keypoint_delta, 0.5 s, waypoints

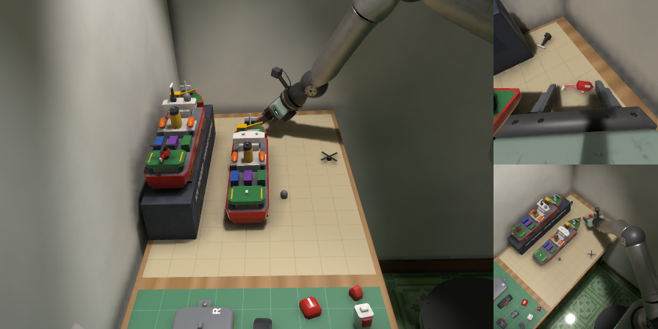R 7 627 1193, -67 65 37, 48 0 88, 70. Camera 649, -3 55 83, 100 6 0

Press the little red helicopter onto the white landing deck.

R494506503
